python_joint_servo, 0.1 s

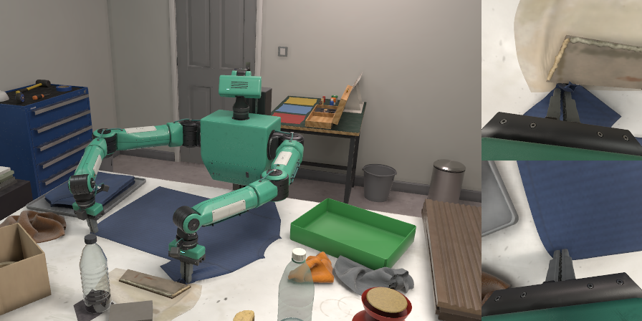R joints 93 43 -100 72 -80 92 -147, 675 -354 815, -17 1 -98, 8 100 0, 2. L joints 89 11 -93 42 -90 84 -153, 807 126 815, 5 -1 -100, -8 -100 1, 6. Torso joints 491. Base. Camera 1881 745 1687, -87 -35 -35, -38 92 2
right.servo_j([1.625, 0.758, -1.743, 1.255, -1.399, 1.602, -2.574])
right.gripper.move(0.002)
left.servo_j([1.551, 0.187, -1.615, 0.736, -1.566, 1.469, -2.667])
left.gripper.move(0.006)
torso.move(0.491)
base.move(0.000, 0.000, 0.000)

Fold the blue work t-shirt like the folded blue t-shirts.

right.servo_j([1.623, 0.757, -1.744, 1.253, -1.397, 1.602, -2.576])
right.gripper.move(0.001)
left.servo_j([1.551, 0.189, -1.617, 0.742, -1.568, 1.468, -2.663])
left.gripper.move(0.007)
